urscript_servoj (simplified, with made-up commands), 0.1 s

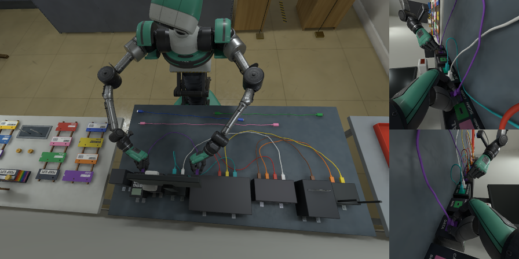R joints 95 41 -92 63 128 -33 -107, 748 -188 48, 71 1 -70, 1 100 2, 2, tips 17 34 124, 17 58 125, 7 45 63, -10 43 56, -22 41 51. L joints 99 33 -99 65 119 -27 -92, 743 100 47, 71 0 -70, 1 100 1, 2, tips 17 -36 124, 17 -60 125, 7 -45 63, -10 -43 56, -22 -42 51. Torso joints 168. Base. Camera 908 173 939, -41 -11 -91, -8 99 -8
right: servoj([1.6604, 0.7094, -1.6078, 1.0916, 2.2253, -0.5831, -1.8626])
right: rq_move(248)
right: set_thumb([0.017, 0.034, 0.124])
right: set_index([0.017, 0.058, 0.125])
right: set_middle([0.007, 0.045, 0.063])
right: set_ring([-0.010, 0.043, 0.056])
right: set_little([-0.022, 0.041, 0.051])
left: servoj([1.7358, 0.5688, -1.7325, 1.1414, 2.0729, -0.4719, -1.6090])
left: rq_move(250)
left: set_thumb([0.017, -0.036, 0.124])
left: set_index([0.017, -0.060, 0.125])
left: set_middle([0.007, -0.045, 0.063])
left: set_ring([-0.010, -0.043, 0.056])
left: set_little([-0.022, -0.042, 0.051])
set_torso([0.168])
set_base([0.000, 0.000, 0.0000])

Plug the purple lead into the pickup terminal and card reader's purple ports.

right: servoj([1.6511, 0.6840, -1.5954, 1.0434, 2.2335, -0.5889, -1.8849])
right: rq_move(255)
right: set_thumb([0.017, 0.037, 0.123])
right: set_index([0.017, 0.054, 0.124])
right: set_middle([0.006, 0.045, 0.063])
right: set_ring([-0.011, 0.043, 0.055])
right: set_little([-0.022, 0.042, 0.051])
left: servoj([1.7236, 0.5543, -1.7210, 1.1074, 2.0798, -0.4760, -1.6294])
left: rq_move(255)
left: set_thumb([0.017, -0.039, 0.123])
left: set_index([0.017, -0.055, 0.124])
set_base([0.000, 0.000, 0.0001])
